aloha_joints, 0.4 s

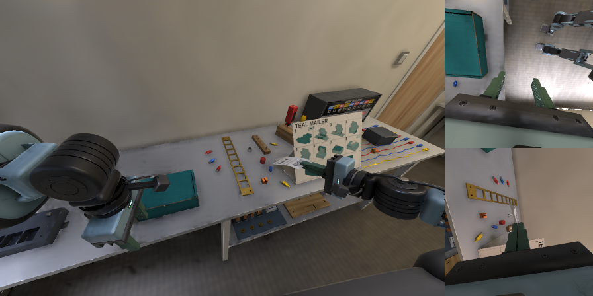R joints 79 95 -82 133 -6 -15 -3, 467 -340 1024, 86 39 -34, 31 13 94, 0. L joints 117 44 -89 134 98 -91 -1, 334 155 1028, 0 0 -100, -100 2 0, 56. Torso joints 459. Base. Camera 166 -13 1385, 76 -12 -64, -15 -99 0
[2.044, 0.772, -1.554, 2.338, 1.703, -1.580, -0.024, 0.51, 1.384, 1.653, -1.434, 2.314, -0.098, -0.262, -0.047, 0.00, 0.459, 0.000, 0.000, 0.000]

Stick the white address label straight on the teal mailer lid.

[2.023, 0.791, -1.564, 2.286, 1.679, -1.568, 0.010, 0.51, 1.368, 1.583, -1.424, 2.352, -0.074, -0.380, -0.079, 0.00, 0.458, 0.000, 0.000, 0.000]
